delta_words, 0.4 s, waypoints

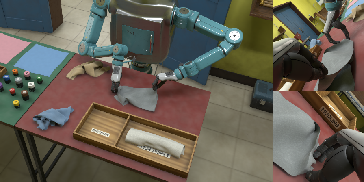R -40 1249 1273, 0 100 0, -24 0 -97, 31, tips 15 24 124, 21 69 125, 4 71 125. L 178 1186 1224, -41 91 -8, 89 42 19, 0, tips 12 -46 124, 22 -47 125, 4 -50 127. Base. Camera 2025, 4 70 71, 100 -6 0

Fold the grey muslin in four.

R right 4 down 2 tipaway 0 close 11t500505500i500496500m500494500 L right 0 open 1t504485494i498510496m501507497
